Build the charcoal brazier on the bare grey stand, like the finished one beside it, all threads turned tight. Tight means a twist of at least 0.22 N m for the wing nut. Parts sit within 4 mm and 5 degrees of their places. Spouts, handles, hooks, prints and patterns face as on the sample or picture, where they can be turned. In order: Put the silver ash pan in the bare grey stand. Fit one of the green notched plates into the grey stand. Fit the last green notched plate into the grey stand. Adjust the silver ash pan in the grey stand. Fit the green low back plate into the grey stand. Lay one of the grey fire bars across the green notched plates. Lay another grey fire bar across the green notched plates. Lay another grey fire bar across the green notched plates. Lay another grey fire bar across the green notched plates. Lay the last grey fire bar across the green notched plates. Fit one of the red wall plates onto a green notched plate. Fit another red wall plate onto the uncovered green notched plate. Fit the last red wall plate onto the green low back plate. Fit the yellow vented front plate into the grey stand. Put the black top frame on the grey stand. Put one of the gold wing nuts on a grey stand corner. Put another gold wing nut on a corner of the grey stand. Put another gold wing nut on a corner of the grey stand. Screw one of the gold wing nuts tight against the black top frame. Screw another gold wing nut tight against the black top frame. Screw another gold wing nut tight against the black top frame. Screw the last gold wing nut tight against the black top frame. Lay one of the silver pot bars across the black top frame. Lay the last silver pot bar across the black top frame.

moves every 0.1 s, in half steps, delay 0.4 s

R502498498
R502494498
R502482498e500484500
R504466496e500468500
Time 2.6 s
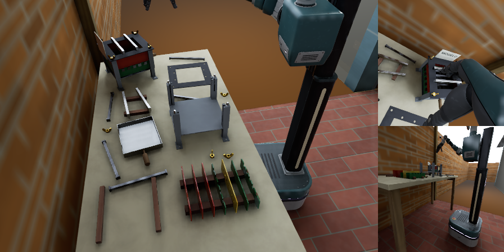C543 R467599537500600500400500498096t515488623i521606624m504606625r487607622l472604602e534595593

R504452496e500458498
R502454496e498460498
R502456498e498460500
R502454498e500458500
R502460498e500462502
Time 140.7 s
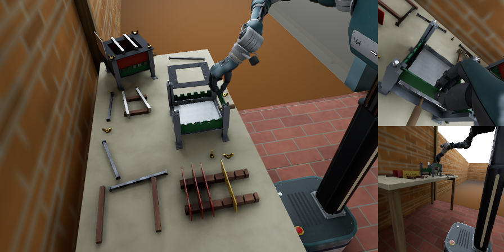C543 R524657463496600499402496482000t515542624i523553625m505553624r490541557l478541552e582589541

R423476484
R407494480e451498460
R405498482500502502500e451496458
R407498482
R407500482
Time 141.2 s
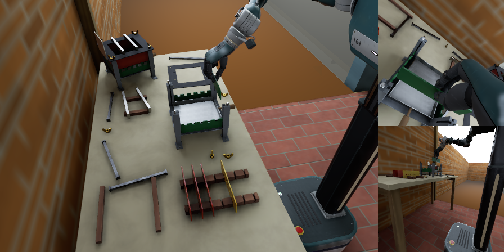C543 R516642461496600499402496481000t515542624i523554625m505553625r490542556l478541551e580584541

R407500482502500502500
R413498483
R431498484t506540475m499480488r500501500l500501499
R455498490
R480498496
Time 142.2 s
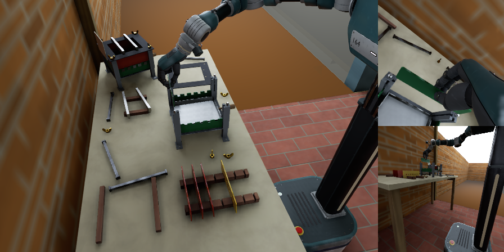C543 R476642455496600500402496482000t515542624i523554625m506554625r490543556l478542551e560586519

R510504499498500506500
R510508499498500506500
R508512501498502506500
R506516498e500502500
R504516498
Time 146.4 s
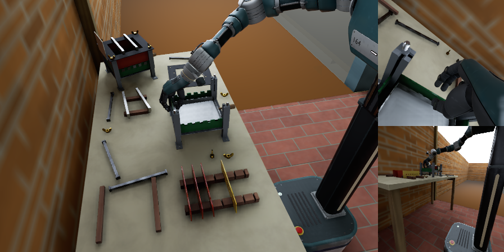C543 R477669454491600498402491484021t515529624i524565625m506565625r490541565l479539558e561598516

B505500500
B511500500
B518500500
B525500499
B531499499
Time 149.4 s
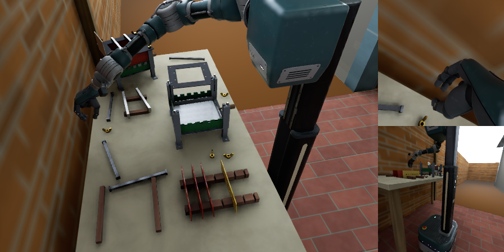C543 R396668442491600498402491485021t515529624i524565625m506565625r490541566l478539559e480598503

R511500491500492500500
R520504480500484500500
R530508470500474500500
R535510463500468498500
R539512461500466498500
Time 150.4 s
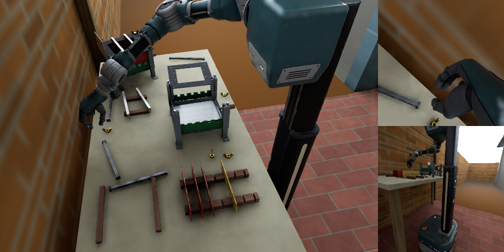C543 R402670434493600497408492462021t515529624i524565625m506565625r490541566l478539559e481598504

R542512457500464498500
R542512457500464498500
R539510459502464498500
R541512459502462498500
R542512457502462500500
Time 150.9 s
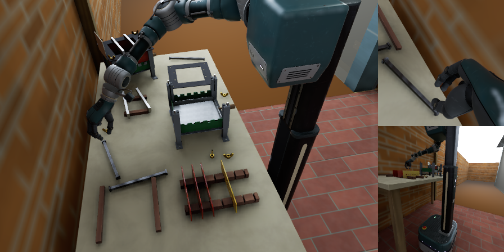C543 R413674422495600496428494431021t515529624i524565625m506565625r490541566l478539559e479596502

R540512457502464500500
R540512457500464498500
R542512457500462498500
R541512459502462500500
R539512459502464500500e493518467
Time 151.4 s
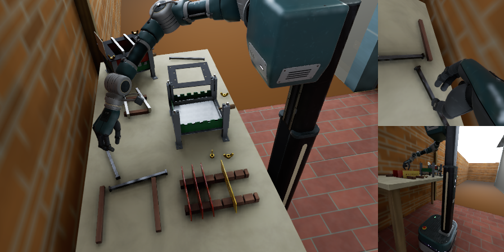C543 R424678411498600496456496410021t515529624i524565625m506565625r490541566l478539559e476596497

R540510457502464500500
R540510457502464500500
R539512459502462502500
R539512459502464502500
R539516459502466500500
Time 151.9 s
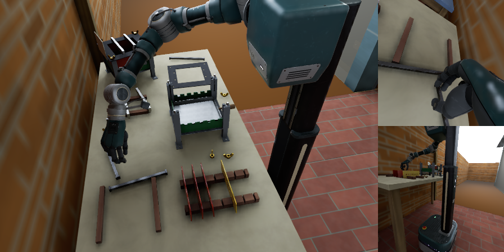C543 R434681400500600497488497401021t515529624i524565625m506565625r490541566l478539559e475601490

R535518463502468500500
R528518470500474500500
R522514478500480500500
R511508489
R504502496
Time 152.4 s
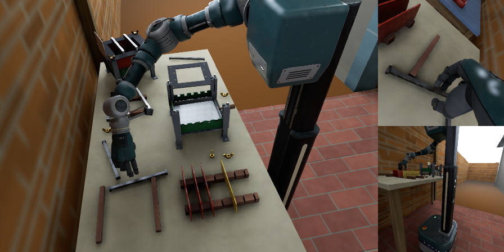C543 R444686389500600499522499402021t515529624i524565625m506565625r490541566l478539559e473606479

hold
hold
R496512498
R490524497502500500500e500508480
R494534498
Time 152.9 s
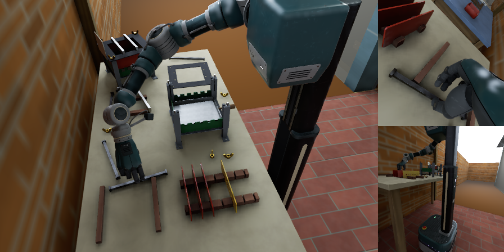C543 R447688386500600499533499406021t515529624i524565625m506565625r490541566l478539559e473610473

R498534498
R504522498
R502506498500500502500
hold
hold
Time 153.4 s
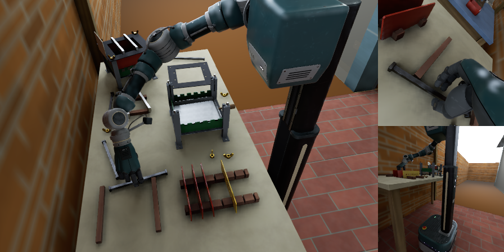C543 R446694386500600500533500406021t515529624i524565625m506565625r490541566l478539559e474611470

Rt500504500i500496500m500496500
hold
Ri500495500m500496500
Rt500504500i500495500m500496500
Ri500495500m500496500
Rt500504500i500495500m500496500
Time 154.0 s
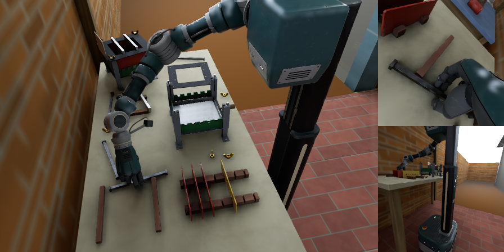C543 R446696385500600500533500406020t515529624i524565625m506564625r490541566l478539559e474613469

Rt500504500i500501500m500496500
Rt500504500i500501500m500496500
Rt500501500i500498500m501500500
Rt501508498i499493499m500496498r500500499l501500499
Rt502515495i498490497m499493496r500500497l501500497
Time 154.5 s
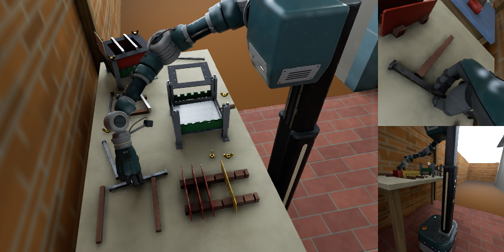C543 R446695385500600500533500406009t515533624i524557626m506558625r490541566l478539559e474613469

Rt502520492i498490496m499491495
Rr500500497l501500497
Rt502520493i498489496m500490496r500500497l500500498
Rl500500498
R504500500r500500497l500500498
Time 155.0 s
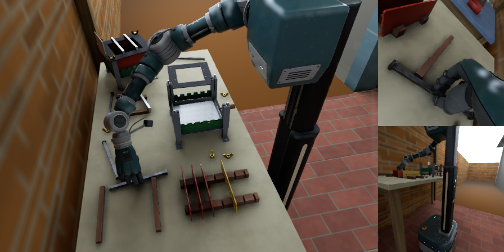C543 R446695385500600500533500406006t515535625i524556626m506556625r490541565l479539558e474613469

hold
Rt502520492i498490496r500501497l500501498
R502490500
R502470500
R502442498m498490495r500501498l500501498
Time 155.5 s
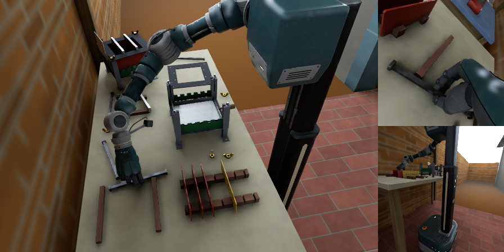C543 R446695385500600500533500406004t515536624i524555626m507555625r490540561l479539554e474613469

R502418498e482454521
R502406498e482446523
R502402498r499501499l500501500e484446521
R502400498e486448519
R502400498e488448519
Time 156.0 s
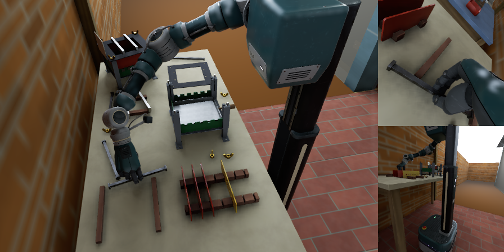C543 R446690386500600500533500406004t515536624i524555626m507555625r490541558l478541552e473610472

R502402500e491450517
R502406498e491454509
R502420498
R504442498
R502464498
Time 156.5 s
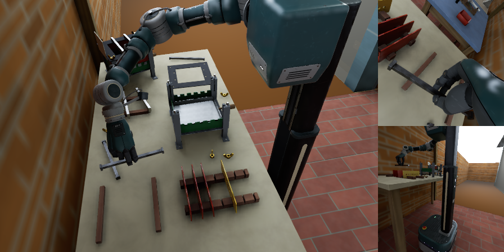C543 R446664385499600500533500406004t515536624i524555626m506555625r489543556l478542551e469595478

hold
R502496498
hold
hold
hold
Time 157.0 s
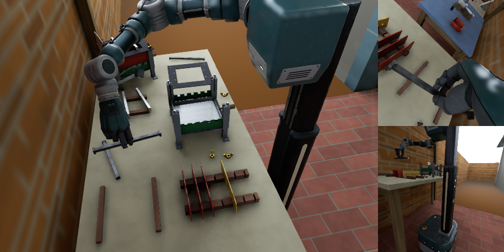C543 R446645385500600500533500406004t515536624i524555626m506555625r489543556l478542551e468586481

hold
R504500498
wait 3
B497499500
B490496500
B479492501
B467487501
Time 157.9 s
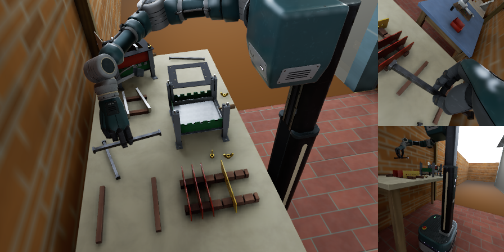C543 R446645385500600500533500406004t515536624i524555626m506555625r489543556l478542551e468586481

B457483501
B449480501
B444478501
B441477501
B439476501
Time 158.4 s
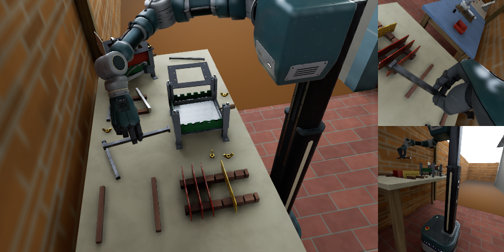C543 R455645391500600500533500406004t515536624i524555626m506555625r489543556l478542551e475586485

B439476502
B442477502
B447479501
B453481501
B461484501
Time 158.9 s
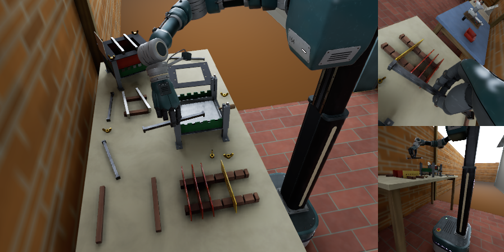C543 R484645408500600500533500406004t515536624i524555626m506555625r489543556l478542551e502586502

B470489501
B481493500
R500500496502500500500 B492497500
hold
hold
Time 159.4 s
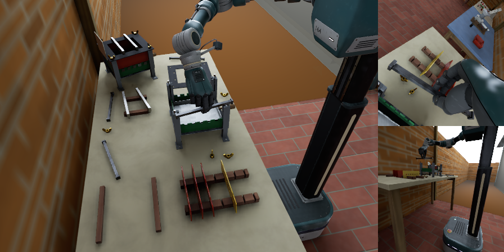C543 R508645423500600500534500406004t515536624i524555626m506555625r489543556l478542551e527586517

hold
hold
hold
hold
hold
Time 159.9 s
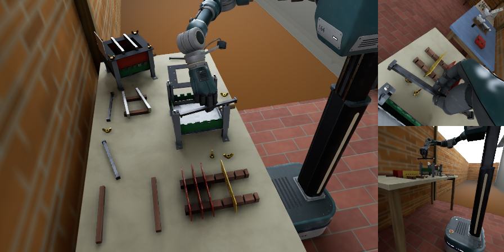C543 R510646424500600501534501406004t515536624i524555626m506555625r489543556l478542551e531586519

Rt501519493m500489494
hold
hold
R504498504500508500500
R503498510500516500500
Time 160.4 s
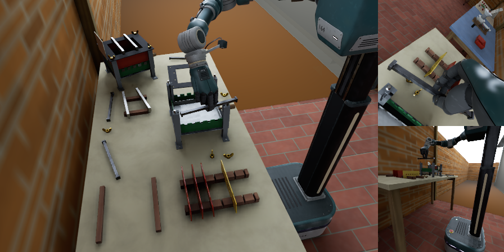C543 R511645424500600500534500406004t515536624i524555626m506555625r489543556l478542551e532586519

R503498516500524500500
R502498520500530500500
R502500524500536500500
R502500526500536500500
R502498526500536502500e511476535
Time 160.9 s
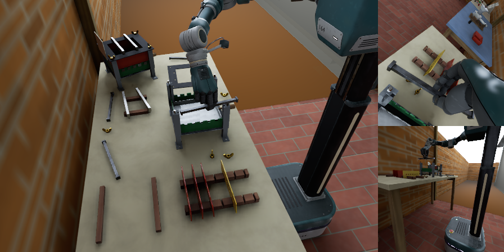C543 R511645425500600500528500404004t515535624i524555626m507555625r489543556l478542551e532586522

R502498524502536502500
R504498524502536500500
R504500524500538498500
R502498524500538500500
R502500524500536500500
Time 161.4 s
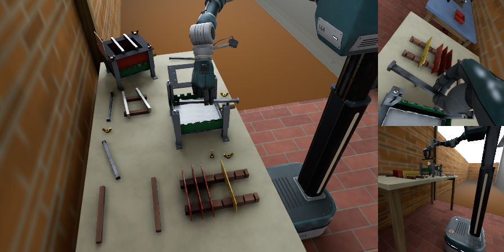C543 R510646433499600500494500400004t515535624i524555626m507555625r489543556l478542551e535582532

R502498524500536500500
R504500524500536500500
R504498524500538500500
R502500524502538500500e511502519
R502500524502536500500
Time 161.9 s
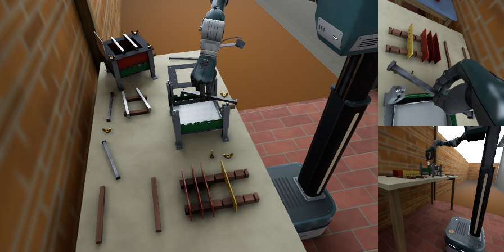C543 R510646440500600500461500408004t515535624i524555626m507555625r489543556l478542551e538579539

R502502524500536500500
R502504524500538500500
R502506524500538500500
R502506524500536502500
R502508524500536500500
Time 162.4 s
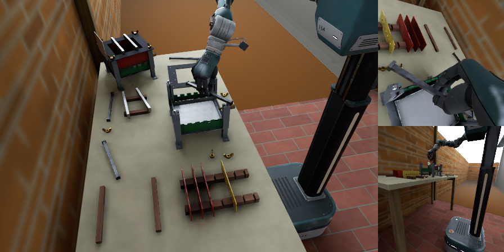C543 R510646447500600500432500426004t515535624i524555626m507555625r489543556l478542551e541580545

R502512526502536500500
R502522524502536500500e502516500
R502548522500534500500t502520492e502526496
R502572520500532500500e503538492
R503570516502524500500e503540490
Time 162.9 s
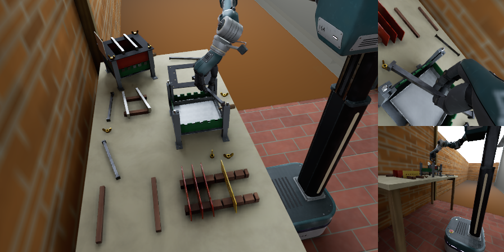C543 R510649455500600500411500454004t515535624i524555626m507555625r489543556l478542551e544584547

R503552508502516500500e502530494
R504528504e502516496
R504508500500502502500e502504500
hold
R502496498500500500500
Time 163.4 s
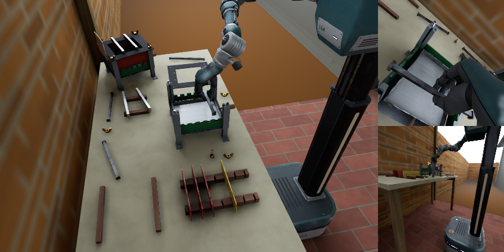C543 R510663461500600500402500480004t515536624i524555626m507555625r489543556l478542551e544592546

hold
hold
hold
hold
hold
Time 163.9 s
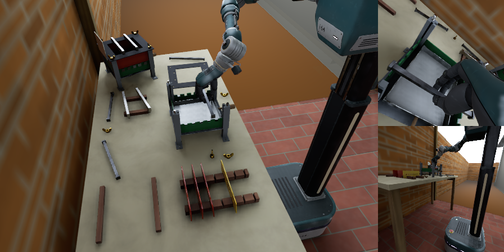C543 R510666461500600500402500482004t515536624i524555626m507555625r489543556l478542551e545595545

R500498498
hold
Rt503519493
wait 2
R512500499
R522504502498500502500
R524508502
